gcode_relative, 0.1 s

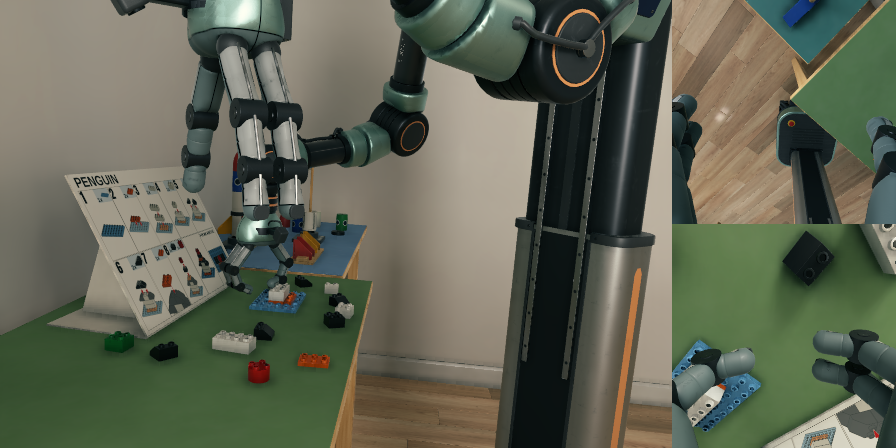R 316 -352 66, 0 0 -100, 99 14 0, 39, tips 0 -29 129, 12 28 130, -12 27 130. L 593 189 315, 0 0 -100, 0 -100 0, 126, tips 0 75 145, 12 -74 147, -12 -74 147. Base. Camera 739 558 349, -53 -83 -15, -84 53 6

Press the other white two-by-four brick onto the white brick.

T1 G91 G1 X14.2 Y16.2 Z0.1 A-0.1 B-0.2 C6.8 S39.5
